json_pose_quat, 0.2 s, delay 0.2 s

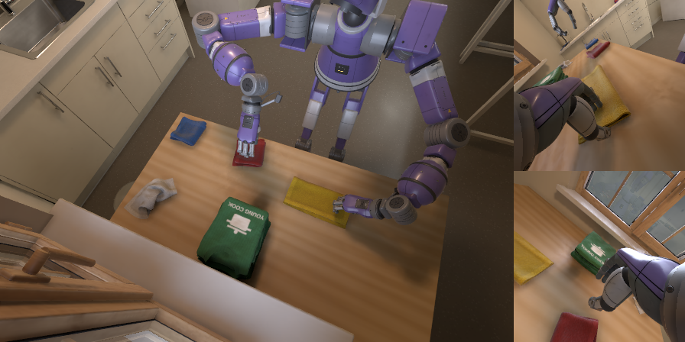R 489 -193 1002, 9 1 -100, 99 11 9, 40, tips 15 19 124, 21 74 125, 4 74 125, -12 75 121. L 526 189 842, 0 -13 -99, 1 99 -13, 44, tips 15 -17 124, 21 -77 125, 4 -77 125, -13 -77 122. Base. Camera 908 73 1816, -37 -24 -90, -39 92 -8
{"right": {"position": [0.489, -0.193, 1.002], "rotation": [0.030, 0.665, 0.746, 0.033], "gripper": 0.040, "thumb": [0.015, 0.019, 0.124], "index": [0.021, 0.074, 0.125], "middle": [0.004, 0.074, 0.125], "ring": [-0.012, 0.075, 0.121]}, "left": {"position": [0.526, 0.189, 0.842], "rotation": [0.000, -0.005, -0.998, 0.064], "gripper": 0.044, "thumb": [0.015, -0.017, 0.124], "index": [0.021, -0.077, 0.125], "middle": [0.004, -0.077, 0.125], "ring": [-0.013, -0.077, 0.122]}, "base": [0.000, 0.000, 0.000]}

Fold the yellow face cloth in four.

{"right": {"position": [0.489, -0.194, 1.002], "thumb": [0.015, 0.020, 0.124]}, "left": {"position": [0.526, 0.188, 0.837], "rotation": [0.000, -0.005, -0.998, 0.066], "gripper": 0.042, "thumb": [0.015, -0.020, 0.124], "index": [0.021, -0.074, 0.125], "middle": [0.004, -0.074, 0.125], "ring": [-0.013, -0.074, 0.122]}}
